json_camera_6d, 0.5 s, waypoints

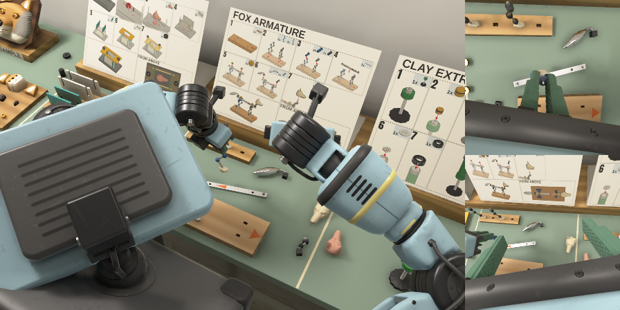R 142 -39 914, 16 -7 98, 98 13 -15, 110. L -31 -19 1127, 26 41 88, 75 48 -45, 11. Base. Camera 991, -3 -65 -76
{"right": {"position": [0.142, -0.039, 0.914], "rotation": [0.120, -0.989, -0.090, 0.980, 0.132, -0.151], "gripper": 0.110}, "left": {"position": [-0.031, -0.019, 1.127], "rotation": [0.605, -0.775, 0.182, 0.753, 0.483, -0.446], "gripper": 0.011}, "base": [0.000, 0.000, 0.000]}

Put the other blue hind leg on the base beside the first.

{"right": {"position": [0.142, -0.039, 0.914], "rotation": [0.119, -0.989, -0.090, 0.980, 0.131, -0.150], "gripper": 0.110}, "left": {"position": [-0.074, 0.048, 1.088], "rotation": [0.605, -0.774, 0.188, 0.753, 0.478, -0.453], "gripper": 0.000}, "base": [0.000, 0.000, 0.000]}
